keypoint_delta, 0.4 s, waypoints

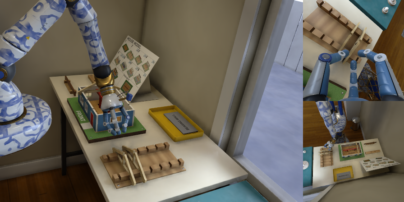R -48 653 984, 37 80 -48, -81 4 -58, 26, tips 0 -21 146, 18 11 146, -18 11 146. Base. Camera 764, 6 46 89, 99 -13 0

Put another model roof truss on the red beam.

R531524459482509493467507500i500500500m500500500 B500500500
